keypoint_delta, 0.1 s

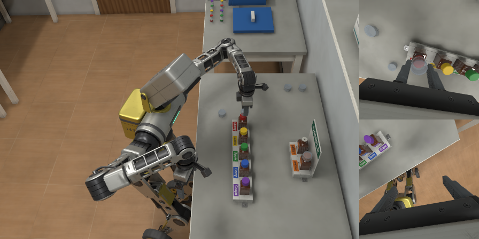R -58 1144 674, 0 100 0, -38 0 -93, 110. L 212 1319 1153, 0 100 0, -3 0 -100, 38. Base. Camera 1469, -6 76 64, 100 8 0

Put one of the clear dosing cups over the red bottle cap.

L498504500500499505500499496
